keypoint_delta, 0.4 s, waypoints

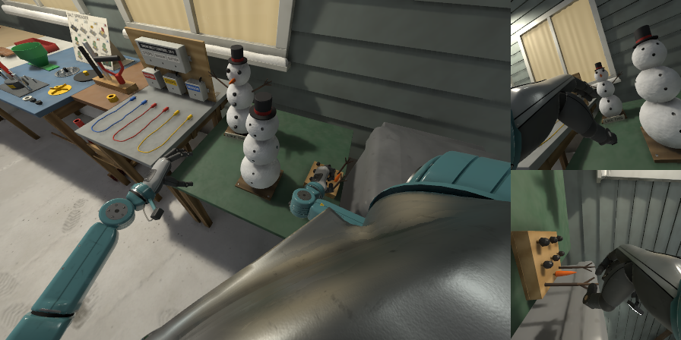R 302 556 354, 81 57 16, 11 -41 90, 11, tips 17 28 106, 18 65 107, 6 43 74. L -225 462 340, 54 65 54, 3 62 -78, 85, tips 15 3 125, 21 -97 125, 4 -96 125. Base. Head -33 54. Camera 701, 0 81 59, 100 0 0

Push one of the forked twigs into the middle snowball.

R485555487536429530518441524t500500500i500501500m500500500 L500500500500503496500497503t499500500i500499500m500500500 B500500500 E501500
